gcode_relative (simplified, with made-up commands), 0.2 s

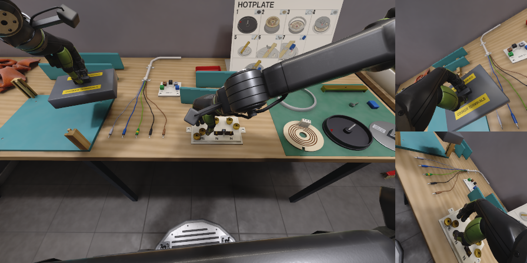R 402 -51 919, -1 0 -100, 89 45 -1, 29, tips 15 25 124, 24 69 125, 6 69 126, -10 41 65, -21 39 59. L 528 299 1025, 0 0 -100, -98 -17 0, 9, tips 16 -35 124, 24 -59 125, 7 -59 125, -10 -43 56, -22 -41 51. Base. Head -5 53. Camera 96 -5 1300, 60 -5 -80, -8 -100 0

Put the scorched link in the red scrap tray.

T1 G91 G1 X3.6 Y-28.6 Z1.1 A0.0 B0.1 C-13.5 S29.5
T1 M100 (ring) 0.0 -1.0 0.7
T2 G91 G1 X0.0 Y0.0 Z0.0 A0.0 B0.0 C0.0 S0.0
